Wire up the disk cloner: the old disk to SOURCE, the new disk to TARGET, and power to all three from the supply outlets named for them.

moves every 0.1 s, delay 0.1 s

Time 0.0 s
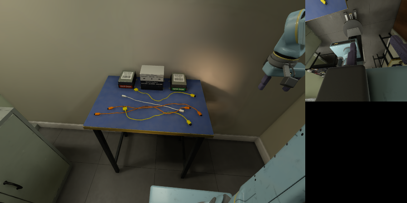C546 R597584346500600501600500493072e563522273

hold
B501500504
B505500515
B511500530
B517500545
B520499556
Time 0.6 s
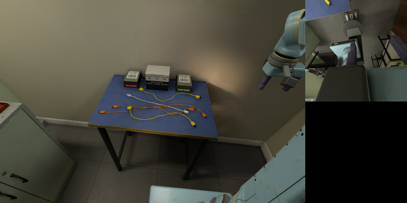C546 R597584346500600501600500493072e563522272

B523498563
B525497569
B525496570
B524495569
B522493563
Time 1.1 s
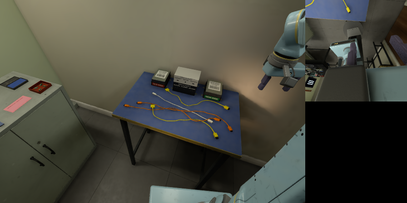C546 R597584346500600500600500493072e563522271

B518493554
B514495544
B509496530
B503498515
hold
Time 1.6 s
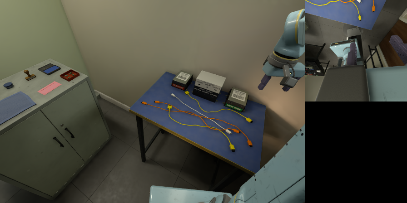C546 R597584346500600500600500493072e563522273

hold
hold
hold
hold
R498503503
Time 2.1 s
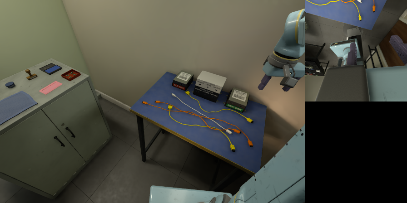C546 R597584346500600501600500493072e563522273

R496508508501500500495
R492515516503500500500
R489522523504500500489
R486528530505500499500
R484533535506499499495
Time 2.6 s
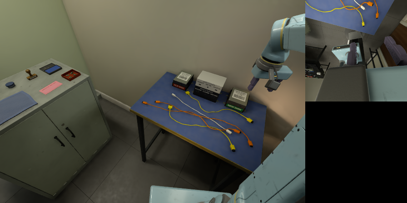C546 R592593356500600506600500493061e566523278

R482535537507499499500
R482535538507500499494
R482534537506500500500
R482535537506500500494
R483534537507500499500
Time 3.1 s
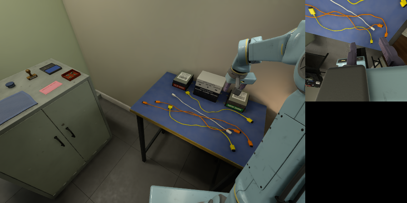C546 R582613376501599517600500494043e570529294

R482535537507500499495
R482535538507500500500
R482535537507500500494
R482535538507500499500
R482535538507499499494
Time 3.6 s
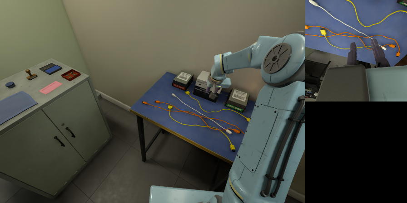C546 R571632397502596529600500494032e570540313

R483535538507499499500
R484534537506500499496
R485533535506500499500
R488533533506500500500
R494530529504500500500
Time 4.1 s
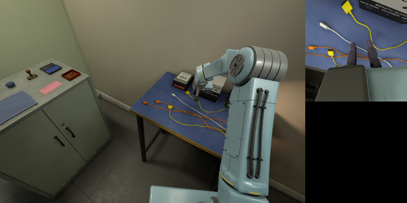C546 R562651416502592540600500495022e565555331

R499526524503500499500
R502519516
R504512509501500500497
R504505504
hold
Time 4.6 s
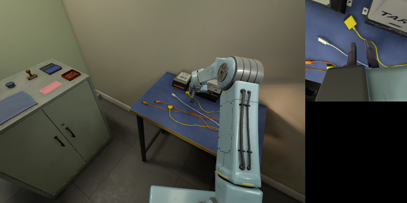C546 R563660424502591542600500495019e564564338

hold
hold
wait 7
R500505502
R500511504500499500503
R500518506500498500500
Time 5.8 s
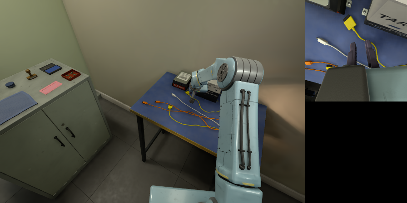C546 R563661425502591542600500495019e565566339

R500522507500497500500
R500520505
R500514502
R499507500
R500503500
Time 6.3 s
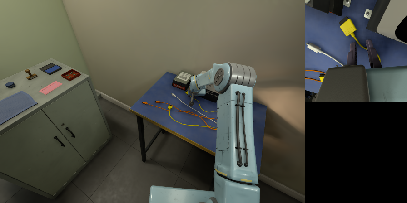C546 R563670427501591542600500498022e566572343

hold
R500502500500500500477
hold
hold
hold
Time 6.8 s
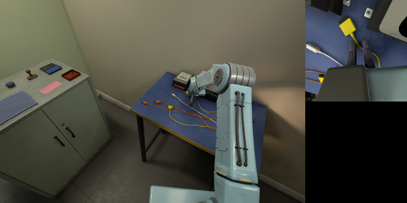C546 R563670427501591542600500498003e566572343

hold
hold
R498498499
R496492496
R493481493
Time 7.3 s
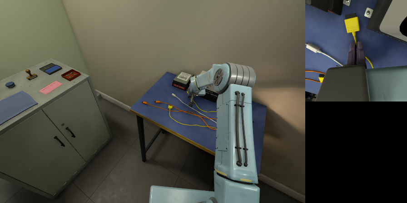C546 R562670426501591542600500498002e565571342

R489475488500498500500
R481478481500494500500
R474483475500490500500
R466489473500486500500
R463495474500483500500
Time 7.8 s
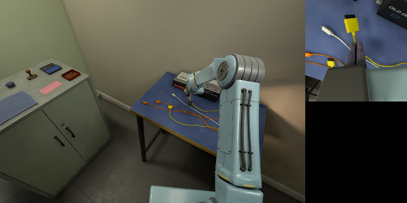C546 R552659417496590542600500509002e562558334

R459498474500481500500
R457499474500479500500
R456500475500479501500
R458501475499480501500
R458500474499480500500
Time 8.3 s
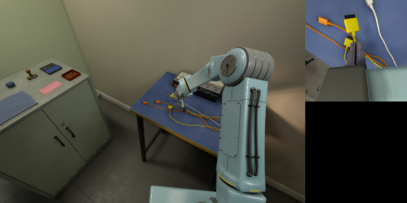C546 R532658403483590539591499542002e561554330

R459501475500480500500
R464507479500483500500
R471514483500487500500
R480520488500491501500
R490523493500495501500
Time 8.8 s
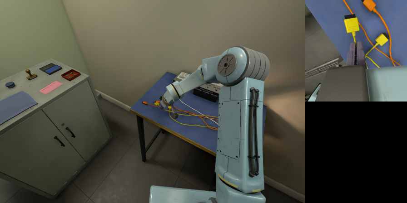C546 R510662390470591530571499571002e557555332

R495519497500498500500
R496513498500499500500
R499506499
R500502499500500500519
hold
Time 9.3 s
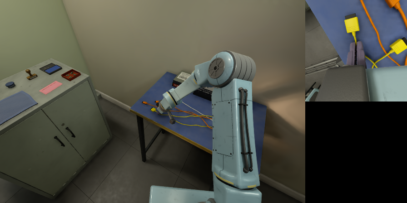C546 R508670388469591529568500573002e555559335

hold
hold
hold
hold
R501495501
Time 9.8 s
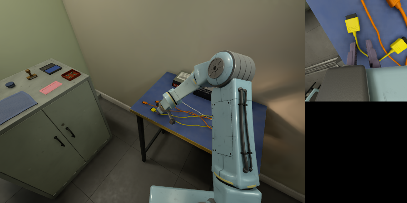C546 R508670388469591529568500573021e555559335

R502489503
R507484510
R513481519500501500503e524501498
R521483530500502501500
R527487538501502501500
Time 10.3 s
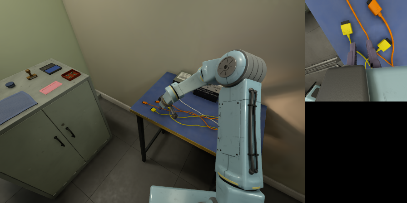C546 R513662396469590530569500572024e564559334

R530493542501502501500
R529497543501502501500
R529498543501502501500
R529498541501502501500
R525500535
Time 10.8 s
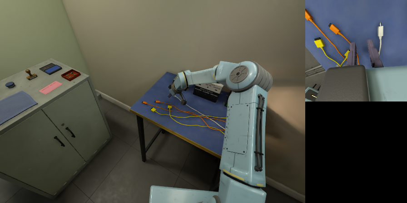C546 R527659417469590532571500570024e575570339

R520503529501502500500
R511507516
R503509505
R500506501
hold
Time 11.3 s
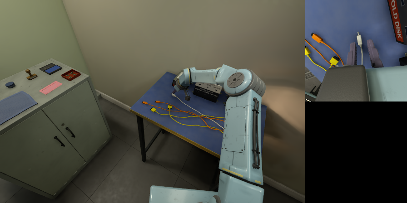C546 R535662428469589533573500569024e578580343

hold
R499504500
R498508500500499500497
R498514501
R497517501
R498515501
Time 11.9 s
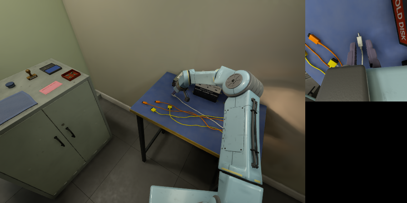C546 R534667428469589533572500569021e577583345

R499510500
R501506500
hold
hold
R500502500500500500478
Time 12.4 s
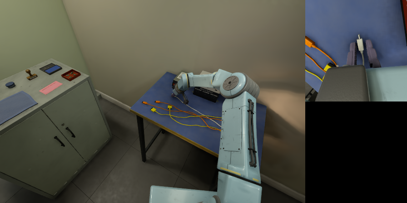C546 R533670428469589533572500569021e577585346

hold
hold
hold
hold
hold
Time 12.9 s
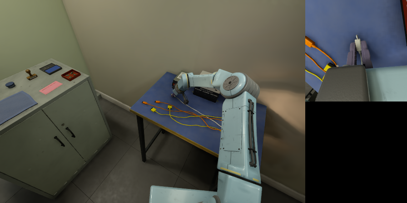C546 R533670428469589533572499569011e577585346

hold
hold
R500497500
R501491500500501500500
R506481499500505500500
R512475496500510500500
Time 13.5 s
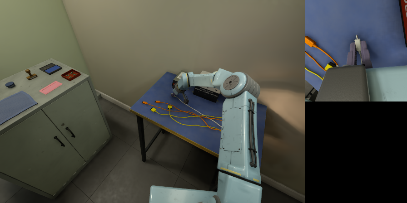C546 R534668428469589534573500568010e577581344

R519478493500516500500
R525484491499522500500
R529488490499525500500
R530492490500525500500
R530496490500526499500
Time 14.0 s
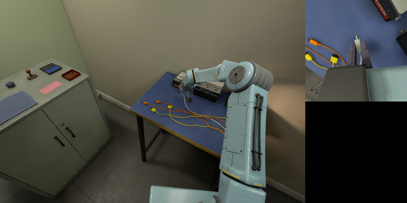C546 R547658424483589542593500536010e573565337

R529498490500526499500
R529499489500526500500
R531499488500526500500
R530497489499525499500
R529496489499525499500
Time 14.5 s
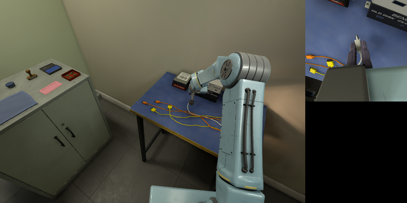C546 R564657418506589545599500487010e560557333

R529497488500526500500
R528498490500524500500
R523508497500517499500
R517519504500510499500
R511518508
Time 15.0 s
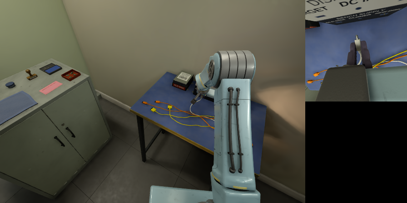C546 R577656414523589540587500450010e553557334

R506509507500501500500
R503503504
hold
hold
hold
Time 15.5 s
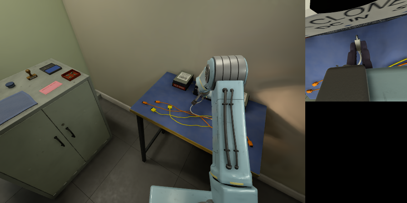C546 R580662417524589539585500447010e554562338

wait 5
R502499503499501501500
R504499505e511503501
R504500506e511503501
R503500505500500501500e506503502
R503500505
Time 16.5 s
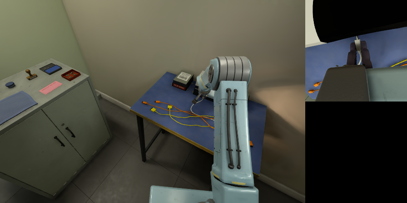C546 R582661419524590538584500446010e558564339

R504500505501500500500
R504500505502500499500
R505500506
R504499505501500499500
hold
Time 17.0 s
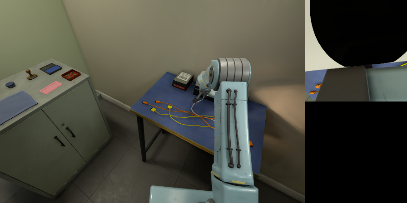C546 R583662421524589538584501446010e559565340

hold
R504499504
R506499506502500499500
R507499507502500498500
R507499507502500498500
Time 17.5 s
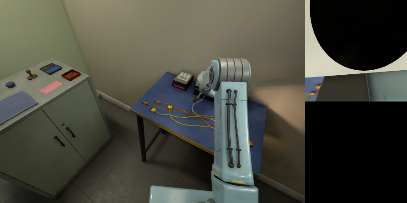C546 R584662422524589539584501446010e559566340

hold
hold
R507499507503500498500
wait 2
R504499504501500500500
R502499502499500501500
R500499500
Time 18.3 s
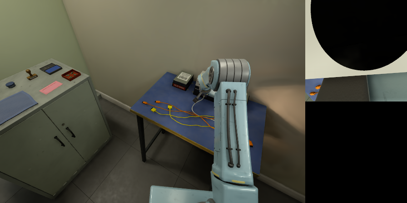C546 R584662422523589538584501446010e559566340

R499499499
hold
R499499499499500500500
hold
hold
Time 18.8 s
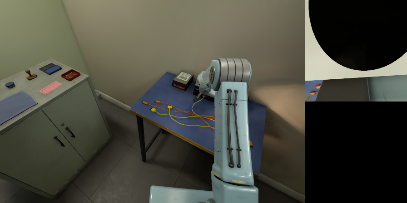C546 R583662422523590538584501446010e559566340

R499499499500500500510
R499499499500500500507
hold
hold
hold
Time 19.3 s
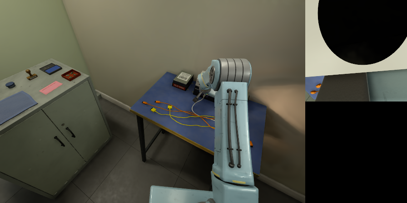C546 R583661422523590537584500446017e559566340

hold
R498496498
R497492494500501500504
R501489487500506500500
R508489481500511500508
R519493475500518500500
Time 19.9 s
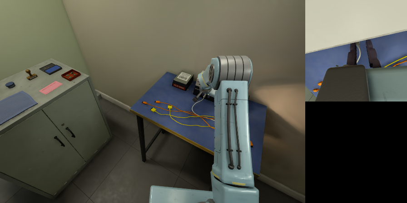C546 R584658417526590536581501441023e557562338

R527499472500523499500
R531502471500526499500
R532502470500526500500
R533502469500527500500
R532502469500527499503
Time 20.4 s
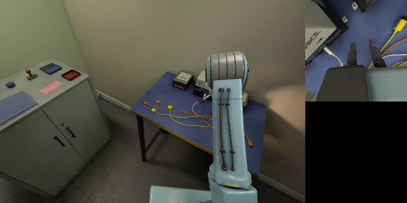C546 R599657402539590522547501412028e552559336

R531502469499526499500
R530502470499525499500
R525505475500521500500
R520508480500517500500
R512511488499510500500
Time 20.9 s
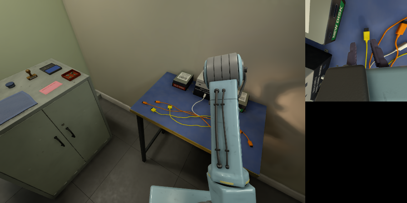C546 R616660386545589501500500400031e553562338

R504510496499504500500
R501506499
hold
hold
hold
R499503500500500500497
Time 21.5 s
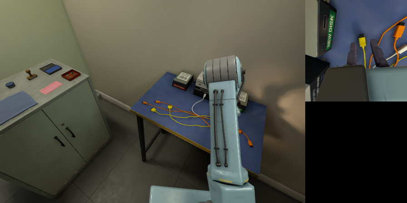C546 R617663385545589498497500400031e553565339

R499507499500500500495
R499512498
R499515497
R500513498
R500509499
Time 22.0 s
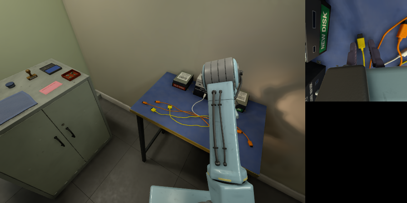C546 R617668384545589498497500400026e553567341

R500505500
hold
hold
R500500500501500500474
hold
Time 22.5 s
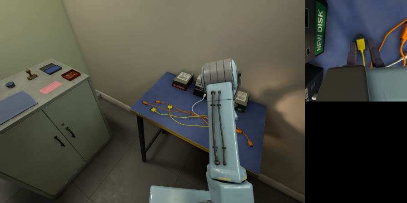C546 R617670384545589499497500400026e553569342

hold
hold
hold
hold
hold
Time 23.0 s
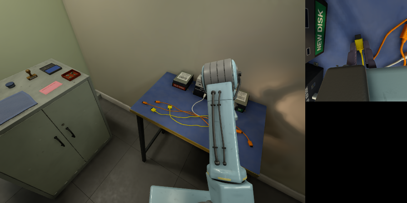C546 R617670384545589499497500400015e553569342

hold
R500496500
R500490500500499500500
R497481503500496500500
R492476507500492500500
R486478512499485500500
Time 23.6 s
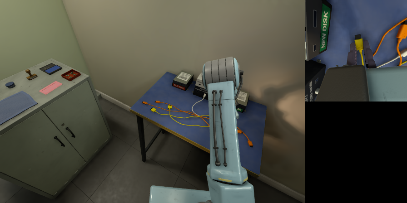C546 R616664385545589501501501400015e552563339

R481483516499479500500e499483487
R477489519500476500500e501485488
R477493519501475500500
R477496519501475500500
R476498519500476500500
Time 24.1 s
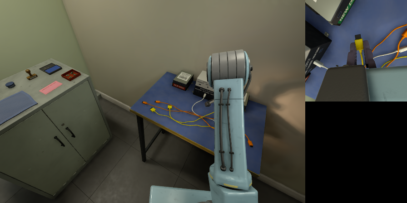C546 R605657394541589519542500409015e553556333

R476498519500476500500
R476497519500475500500
R477496518500475500500
R479498518500477501500
R488508517500484501500
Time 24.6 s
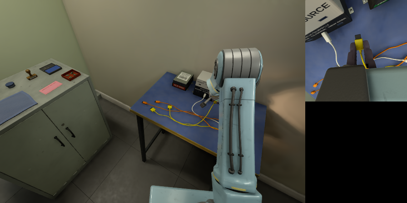C546 R593656403530589534575499434015e557554331

R498518515501492500500
R502517512
R504508508
R503503503
R501501501
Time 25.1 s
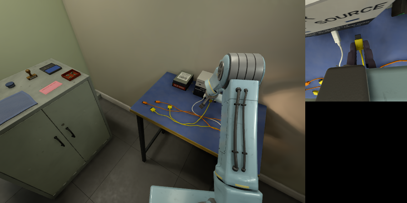C546 R590661410524589539585500447015e562559335

hold
hold
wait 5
R502500503499499501500
R504500505
R505500505500500501500
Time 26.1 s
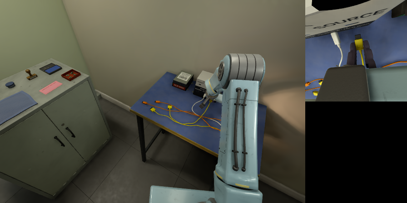C546 R591662411524589538585500447015e563560335

R503500505
R503500505
R504500504
R504500502
R504500501501500499500
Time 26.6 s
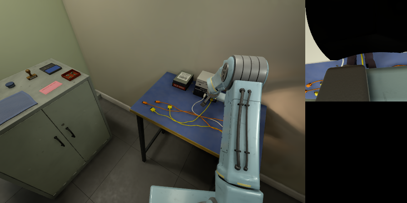C546 R593662414523589538585501447015e566561336

R502500503
R499500504
R501500504501500500500
R504500504
hold
